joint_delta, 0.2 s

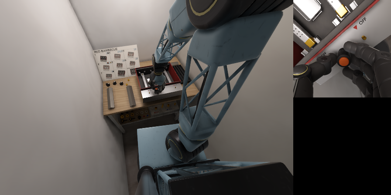R joints -22 12 -16 134 6 35 129, 495 54 147, 0 0 -100, -61 -79 0, 24, tips 0 -21 176, 30 11 175, 0 26 179, -30 12 175. Torso joints 497. Base. Camera 9 195 795, 53 -7 -84, -13 -99 0

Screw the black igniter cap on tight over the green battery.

R461501457501513497715485t500513495i500500500m500482494r500499500 B500500500
